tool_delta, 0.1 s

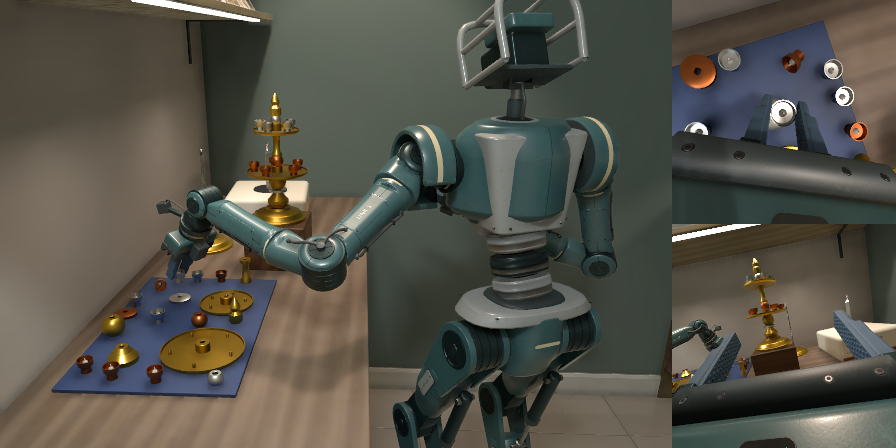R 227 365 1466, -91 -38 17, 18 -1 98, 110. L -359 499 1182, -42 86 29, 56 0 83, 27. Base. Camera 577, 0 31 95, 100 0 0

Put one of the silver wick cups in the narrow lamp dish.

R500500500 L462523483499500500494 B500500500
